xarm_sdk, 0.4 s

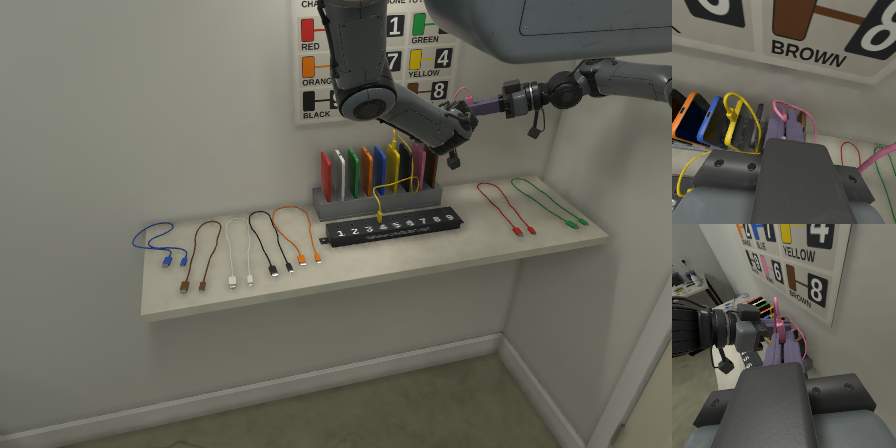R 509 -218 1054, 45 84 -31, 88 -47 -1, 7. L 557 -109 972, 83 -1 -55, 0 -100 1, 6. Base. Camera -553 434 1514, 80 -23 -56, -27 -96 1
right.set_servo_cartesian([509.4, -218.0, 1054.2, -178.9, -71.8, 60.7])
right.set_gripper_position(63)
left.set_servo_cartesian([557.2, -109.1, 971.8, 179.5, -56.6, 0.2])
left.set_gripper_position(58)
base.move(0.0, 0.0, 0.0)

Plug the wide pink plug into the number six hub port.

right.set_servo_cartesian([509.2, -217.9, 1054.3, -178.9, -71.8, 60.6])
right.set_gripper_position(0)
left.set_servo_cartesian([559.6, -109.3, 973.2, 179.9, -57.0, -0.2])
left.set_gripper_position(0)
